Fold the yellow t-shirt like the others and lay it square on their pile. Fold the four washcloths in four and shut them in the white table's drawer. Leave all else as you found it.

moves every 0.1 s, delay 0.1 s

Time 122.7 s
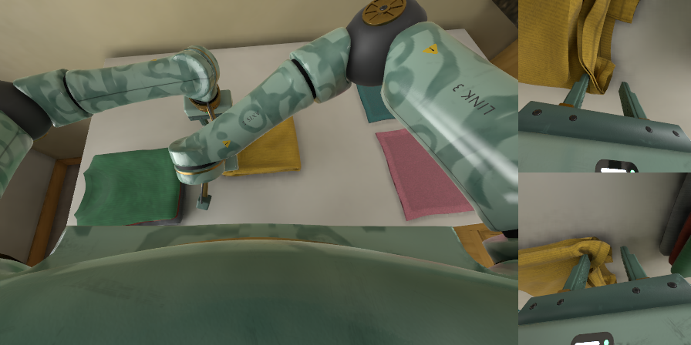C568 R474622304496593536401500488052e539542307 L470622335499599516401501488051e406560297 E500569

R488488498 L487488498
R494479499 L493478499
R498471500500500500500 L498471499
R503466500 L503466500
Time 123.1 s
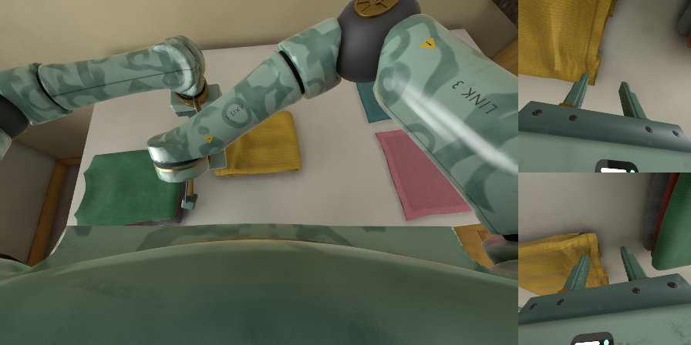C568 R471614303496593536401500488052e536536307 L466613334499599516401501488051e402555296 E500569

R506467501e508481503 L506467501
R505480501 L505480501
R502493500 L502493500
hold
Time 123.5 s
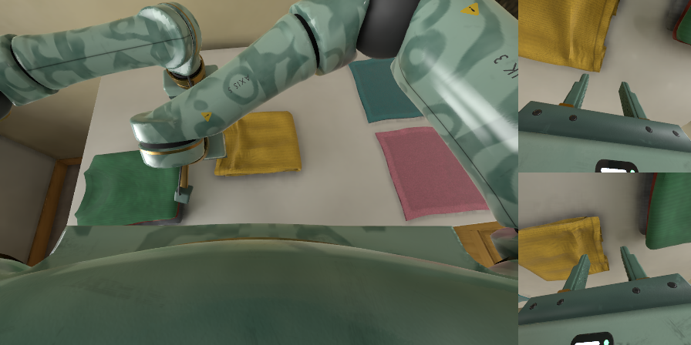C568 R472605304496593536401500488052e539531308 L468605335499599515401500488051e402550299 E500569

hold
R511500503499500500490 L493496499500497500500
R522500507497500501500 L484492498500493499500
R532499511496500501500 L474489498499488499500
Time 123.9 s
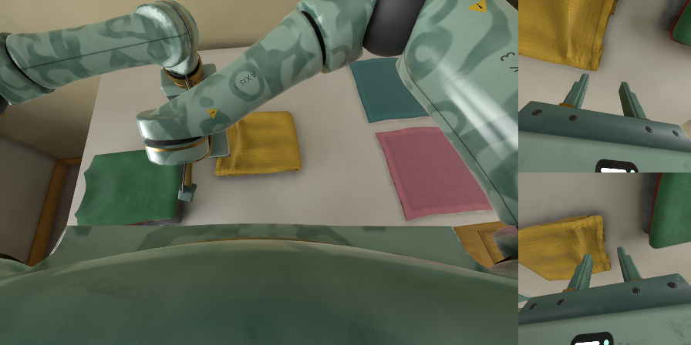C568 R477605305495594534401499488042e544531309 L464603334499599515401501483051e400549297 E500569

R539499513495500501500 L467487497499485498500
R543500515494500501500 L463486496498483498500
R543500515494500501500e552503502 L462486496498483498500
R541500514494500501500 L462486496498482498500
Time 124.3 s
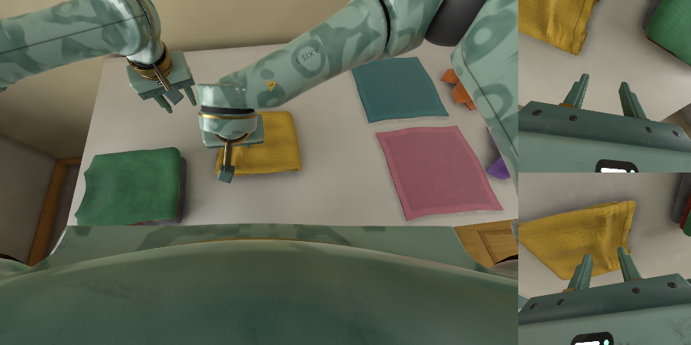C568 R494605311493596526401496488042e565531312 L450598333499599513408504460051e389544289 E500569

R539500513494500501500 L462486496498482499500
R535500512494500501500 L462487495498483499500
R531500511494500501500 L462488495499483498500
R527500509494500501500 L462488495499482498500
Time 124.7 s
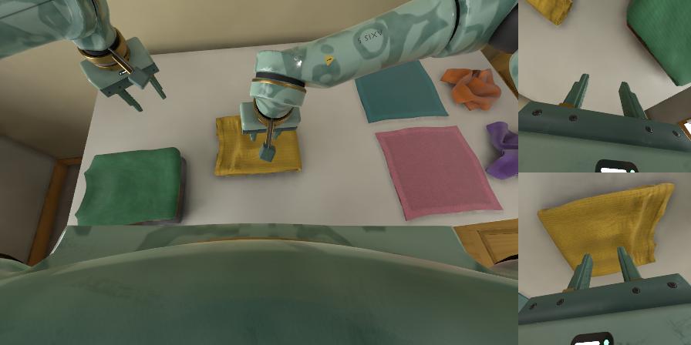C568 R509605317491598518401493488042e584531309 L433592331499599510422505438051e379539279 E500569

R524500508494500501500 L463488495498482499500
R521501508495500502500 L464489495498482499500
R519502507496500502500 L464490495498482499500
R518504507497500501500 L463490494498482499500
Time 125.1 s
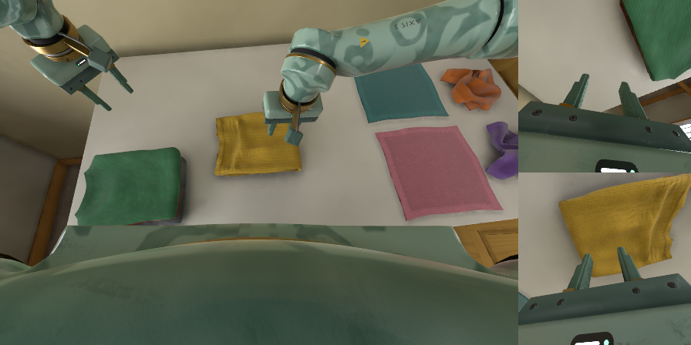C568 R519606320488599510401489488042e594532306 L418588329499600508442506419051e373536269 E500569

R517506507497499501500 L464490493498483500500
R516509506497499501500 L465490493498483500500
R515510505496500502500 L466491493498482500500
R513511505496500502500 L465492493498482499500
